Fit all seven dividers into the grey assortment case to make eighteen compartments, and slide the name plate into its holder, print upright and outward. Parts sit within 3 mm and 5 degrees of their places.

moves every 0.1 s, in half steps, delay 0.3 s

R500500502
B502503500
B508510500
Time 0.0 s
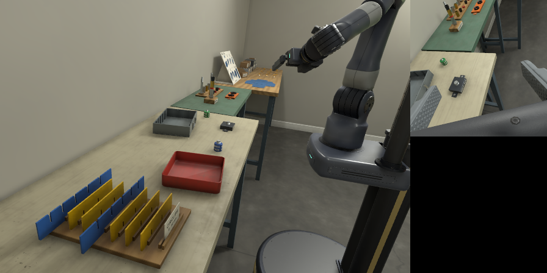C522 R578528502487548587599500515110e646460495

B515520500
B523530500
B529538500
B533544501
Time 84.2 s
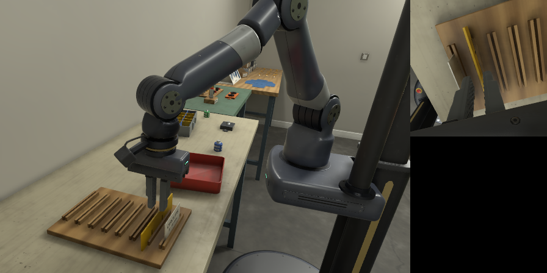C522 R479590364499600499404500529015e537485410

hold
R500518500
R500536500500498498500
R500544500
R500536502
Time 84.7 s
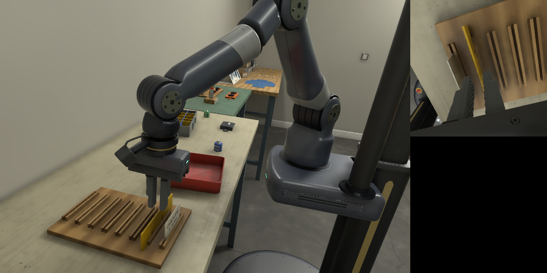C522 R480590365499600499404500529015e536486409

R502522502
R502510502500500502485
hold
hold
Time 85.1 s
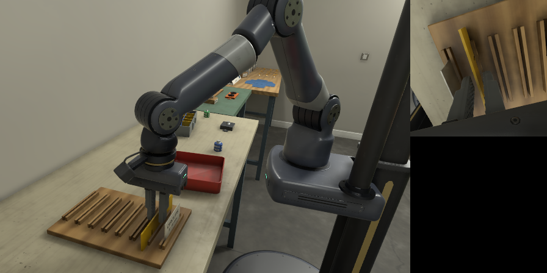C522 R479599365500600499404501528015e534489408

hold
R502494502
R502470502
R501442506
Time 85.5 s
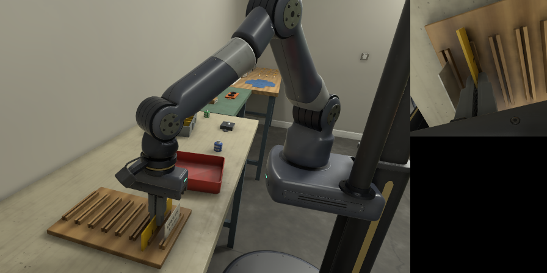C522 R479600365500600500404500528002e534489407

R501420526498498500500
R500412555498496502500
R500434587500484500500
R498464614502472498500
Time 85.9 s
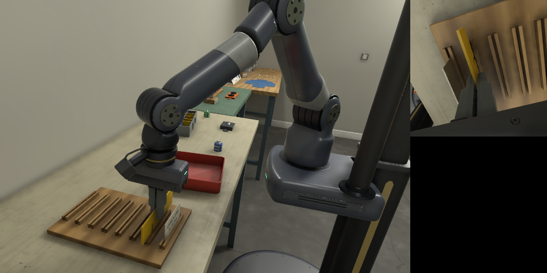C522 R479591365499600499404500528002e537484411

R496486625503460495500
R497492629505452493500
R498496626503450493500
R498498626501450494500
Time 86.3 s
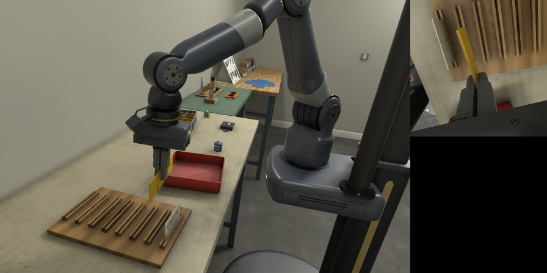C522 R478579389501600499400501508002e542475424

R499498628501452496500
R497500629499452496500
R497500629497452496500
R497500627497454496500
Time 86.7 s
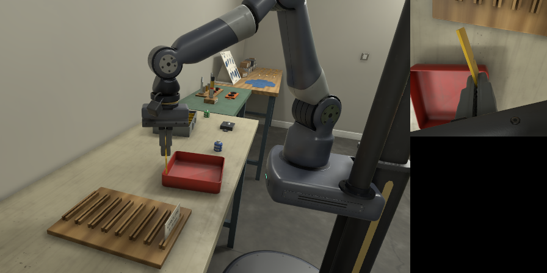C522 R477579413505600500403505476002e542472436

R496498625498454498500
R498498624498454500500
R497498627496454501500
R497498627496452501500
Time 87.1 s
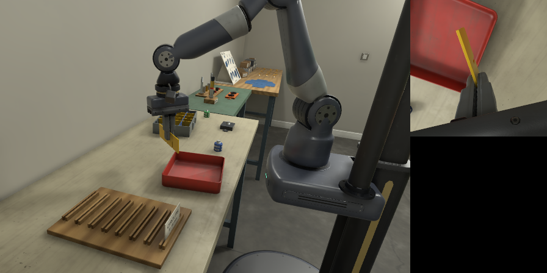C522 R476579440507600500417506444002e542471447

R494500625498452502500
R496500623499452504500
R494498625499450506500
R495500627501450506500
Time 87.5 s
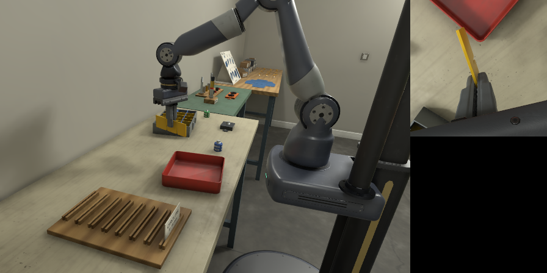C522 R474579471506600499445502416002e541473458

R494502625501454506500
R494508623503458506500
R496518613503474506500
R495528598503488504500
